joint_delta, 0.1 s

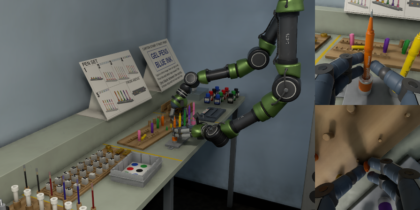R joints -15 18 57 29 -43 134, 588 -50 879, 0 0 -100, -70 -71 0, 1, tips 0 -11 146, 12 9 147, -12 6 146. L joints 5 -12 66 -66 51 144, 508 167 925, 99 0 -17, 0 -100 0, 7, tips 0 12 146, 12 -13 147, -12 -12 147. Torso joints 831. Base. Camera -114 1621 1545, 42 -85 -30, -90 -44 0

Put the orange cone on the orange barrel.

R500501497501501499499t500502499i500497499m500501500 L500500500500500500493t500497499i500502499m500501500 B500500500
